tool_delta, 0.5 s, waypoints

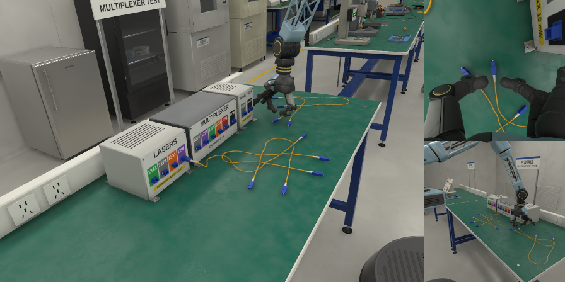R 246 553 1288, -9 100 -2, -58 -4 81, 22, tips 0 -24 157, 30 125 156, 0 22 160, -30 125 157. Camera 585, -3 46 89, 100 7 0

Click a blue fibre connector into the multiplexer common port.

R502500529501500489500t500500500i500501501m500501500r500501500
